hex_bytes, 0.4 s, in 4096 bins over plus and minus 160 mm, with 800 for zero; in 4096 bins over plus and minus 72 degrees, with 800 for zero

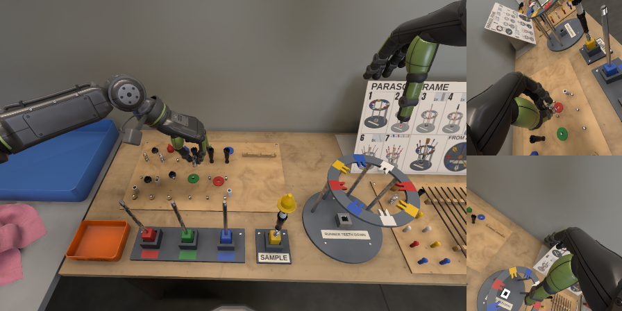R 252 207 322, 0 100 0, 0 0 100, 96, tips 15 -12 123, 21 106 124, 4 106 125, -13 107 122, -28 104 102. L -104 441 378, 0 100 0, -99 0 -15, 2, tips 15 -38 124, 24 -59 126, 6 -52 124, -10 -43 56, -22 -42 51. Base. Head 0 49. Camera 619, 0 75 66, 100 0 0

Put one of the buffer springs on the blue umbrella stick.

800800800800800800000800800800800800800800800800800800800800800800B3F68E56E7F97FA887FFF800800800800800800800800800800800800800800800800800800800800
